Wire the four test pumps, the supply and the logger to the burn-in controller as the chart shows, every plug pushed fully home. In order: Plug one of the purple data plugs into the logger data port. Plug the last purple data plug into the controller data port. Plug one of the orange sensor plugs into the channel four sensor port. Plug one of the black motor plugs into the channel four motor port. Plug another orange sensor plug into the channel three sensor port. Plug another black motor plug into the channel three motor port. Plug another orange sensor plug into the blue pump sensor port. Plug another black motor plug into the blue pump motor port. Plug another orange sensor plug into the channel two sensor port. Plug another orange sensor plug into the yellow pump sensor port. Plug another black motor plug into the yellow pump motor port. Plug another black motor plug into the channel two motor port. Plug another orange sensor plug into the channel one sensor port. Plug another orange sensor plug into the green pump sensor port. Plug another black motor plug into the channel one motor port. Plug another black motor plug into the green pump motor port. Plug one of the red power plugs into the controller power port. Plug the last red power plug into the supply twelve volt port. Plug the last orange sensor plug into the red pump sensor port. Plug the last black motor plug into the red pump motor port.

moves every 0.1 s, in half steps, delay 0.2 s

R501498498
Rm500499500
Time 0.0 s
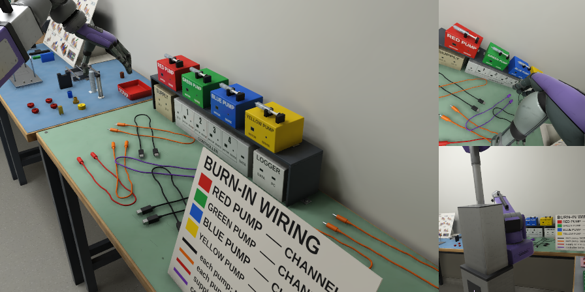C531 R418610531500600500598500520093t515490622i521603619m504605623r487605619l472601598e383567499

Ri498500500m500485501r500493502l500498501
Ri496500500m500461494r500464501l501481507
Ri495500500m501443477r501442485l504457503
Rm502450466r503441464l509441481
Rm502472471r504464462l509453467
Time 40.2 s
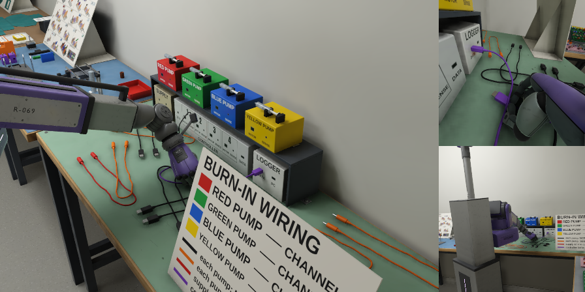C531 R483688507545588512526500404000t519539603i520553602m507532570r492529565l483531557e432635511

R452504488
R449504487
R451504487
R456504490
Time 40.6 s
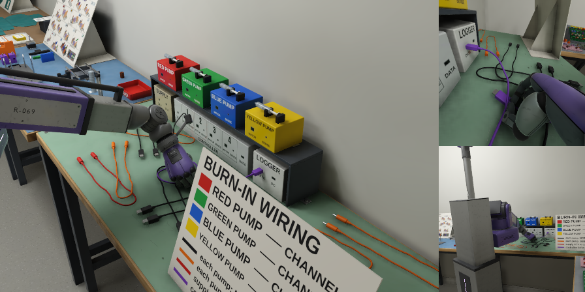C531 R477688505545588512526500403000t521540603i520553602m507532570r492529565l483531557e425635509

R470504492
hold
hold
hold
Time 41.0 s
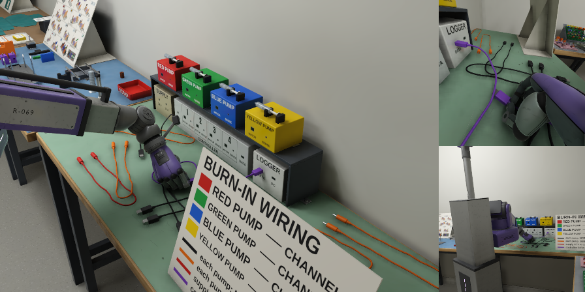C531 R470688504546588512526500403000t521540603i520553602m507532570r492529565l483531557e420634508

hold
R499500497
R498498499t498505498i501496496m500500504r499500502l501500503
R496496498t497495501i499507501m499501511r499500503l500500505
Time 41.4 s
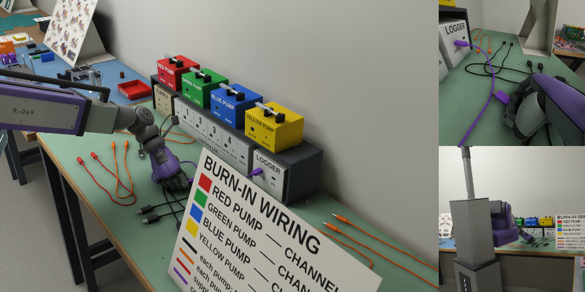C531 R470688504545588512526500403000t521540603i520553602m507532570r492529565l483531557e420634508

R499494497t497488501i498514503m499503512r499502508l499501512
R502494496500506500500t496488501i497515503m499504510r500501507l500501508
R507496499500514500500t498489502i498509502m500503507r500501503l500501504
R511498501500524500500t500496500m500501503r500501503l500501502
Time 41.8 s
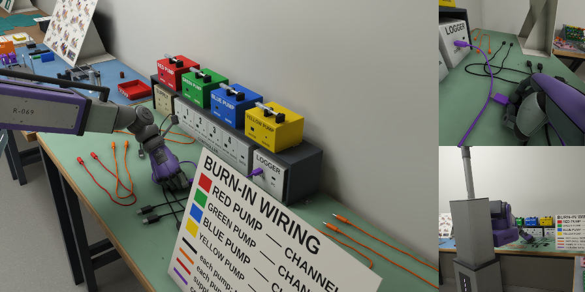C531 R469687504545588512526500403000t518535603i519560604m506534580r491529570l483531562e420634508

R513498500500532500500i499501500m500500502r500501503l500501502
R516500499500534500500t501501500l500501502
R516500499500532500500t500501500r500500502l500500504
R513500500500526500500
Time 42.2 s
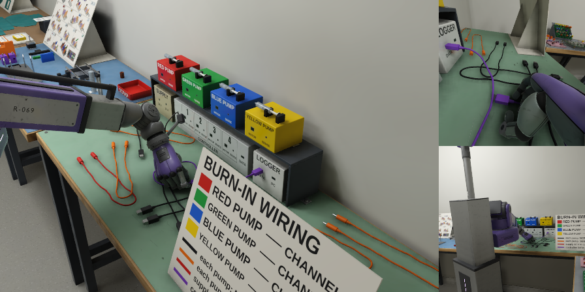C531 R471687504546588505512500401011t517526604i518569605m506536586r492531576l482532567e425634512

R509500500500518500500i500499500l500500501
R505498498l500500501
hold
hold
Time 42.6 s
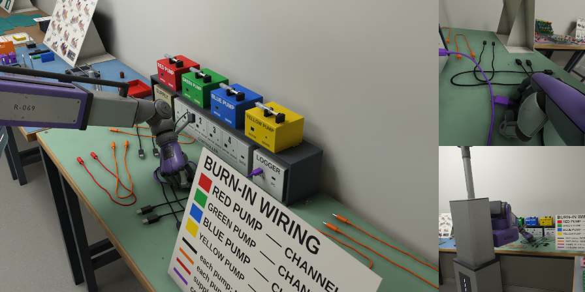C531 R474687504547588497494500400011t517527604i517569605m506536587r492531578l482532570e432634517

hold
R499494497500494500500
R499486497500486500500
R506478496500478500500
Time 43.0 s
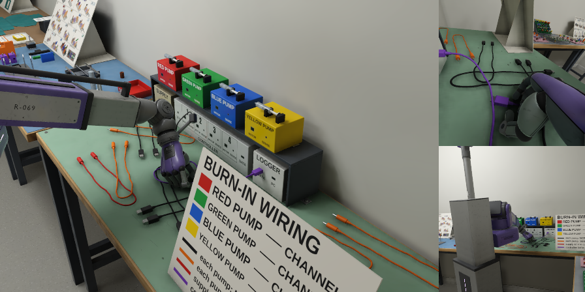C531 R474687504547588496493500400010t517527604i517568605m506536587r492531578l482532571e433634517

R513478495501474498500
R520494494501482498500
R520512494500492500500
R515524496
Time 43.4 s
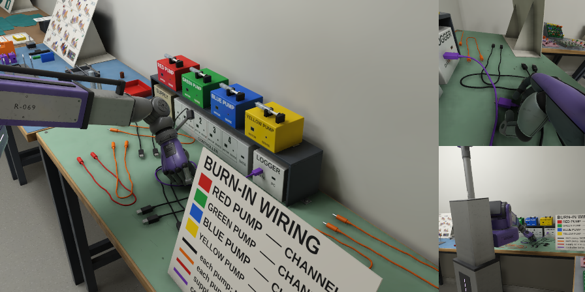C531 R476683503547588503507500400010t517527604i517568605m506536587r492531578l482532571e430632514

R506526496
R501518498
hold
R499508497502500501500t500503500i500498501
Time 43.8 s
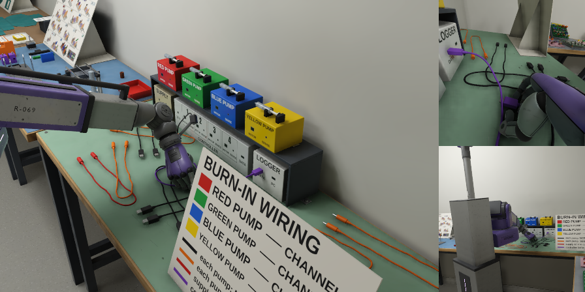C531 R479687503547588504509499400010t518527604i518568604m506536587r492531578l482532571e432635513

R499508497t500505501i500497501
Ri500497501
R500508500t499504500i500497500
Ri500496500
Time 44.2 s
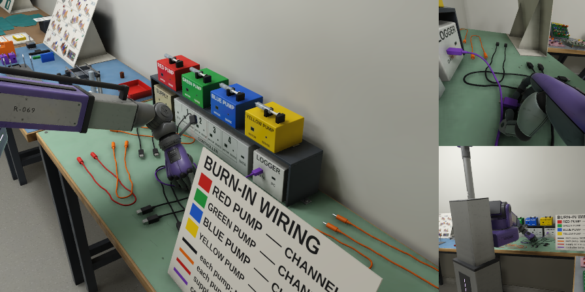C531 R479687503547588504509500400007t518529604i518567604m506536587r492531578l482532571e432635513

hold
Rt499502500i500496500
Rt499503501i500496501
Ri500501501
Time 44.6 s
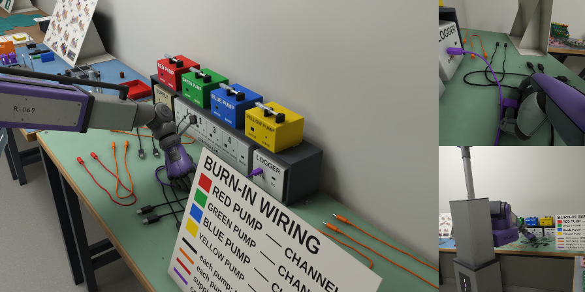C531 R479687503547588504509500400003t519531603i519564604m506536587r492531578l482532571e432635513

Rt499502500i500498500r500500499
Rt499507497i501493497m500499497r500499497l501500497
Rt500511495i502489495m500498496r500499496l502499496
Rt500512494i502488494m500498496r500499496
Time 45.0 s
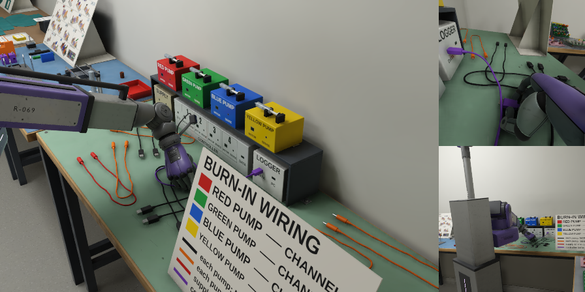C531 R478687503547588504509500400002t519533604i519563604m506536587r492531578l482532570e432635513

Rm500498496r500499496l502499496
Rt500512495m500498496r500499496l501499496
Rm500499496r500499496l501499496
Rt499512494m500499496r500499496l501499496
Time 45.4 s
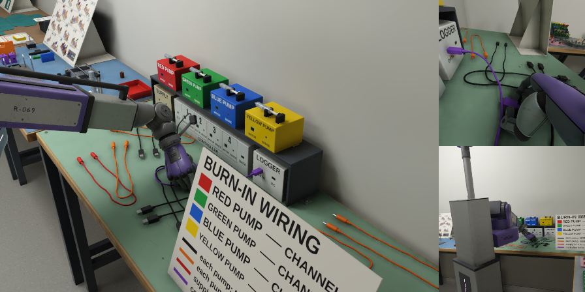C531 R478687503547588505509500400000t519533603i519560603m506533581r492530574l483531565e432635513

Ri502489494m500499496r500499496l501500497
Rt499512494m500499496r500499496
R499504497t500515493i503487493m500499496r500499496l500501498
R482494496t501519489i504483489m500500497r500500496
R468478493500498500500t501520488i504482489m500500497l500501499
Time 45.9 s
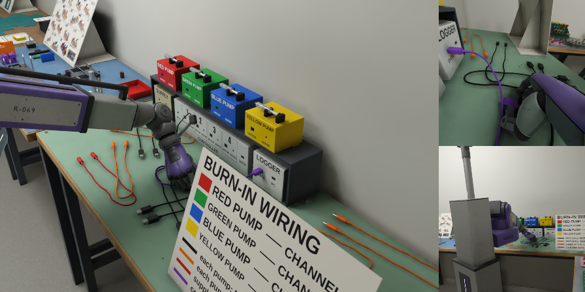C531 R478687503547588505509500400000t520534604i519560603m507532576r492528569l484530560e432635513

R471458495500490500500r500500497l500501499
R492446498502480501500t500516490i503486492m500500497r500500497l500500499
R530456503502470501500t500512493i502491495m500500497r500500497l500500498
R562472505504464502500t499510494i501492496l501500499
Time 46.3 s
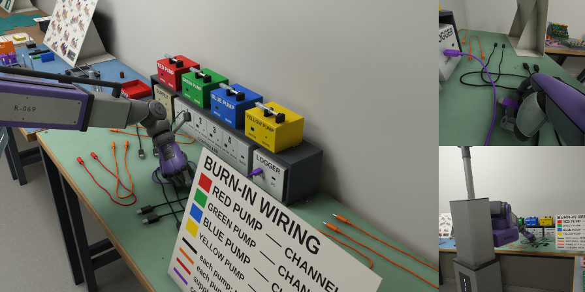C531 R474684502546588506512500401000t519534605i519559603m507532572r492528566l483531557e427631511

R578478504504460502500t500511494i502491495l501500500
R578476504506460501500t500513492i502488493m500501500r499501499l501500501
R575478505506460501500t501515491i503486491
R571482509506464501500t501517490i503485490
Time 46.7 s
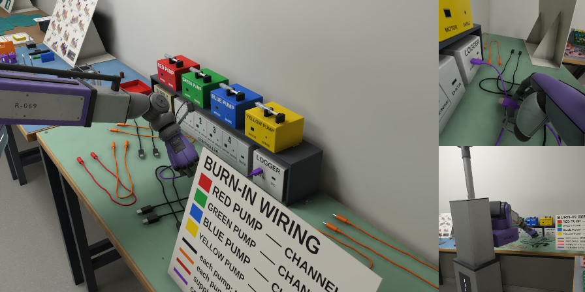C531 R485676504541589519537503407000t519534605i519560604m507532569r492528564l483531556e434623504

R559488515504476500500t502518489i504483489
R546494520t502520487i504482488l500500501
R526498515
R511498505500498500500t501516490i503486491
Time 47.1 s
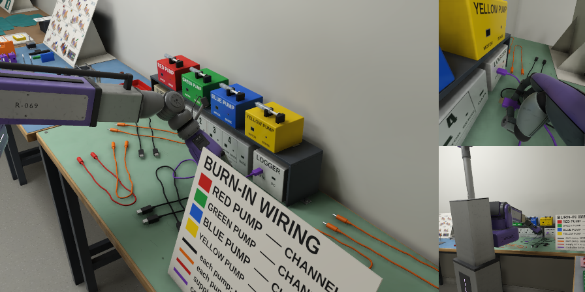C531 R497674507535589530554506416000t519534605i519560603m507532570r492529564l483531556e441621500

Rt500512493i502490494m500500499r500500498l501500500
Rt500510495i501492496
hold
R505498503i502491495m501500500r500500499l501500501
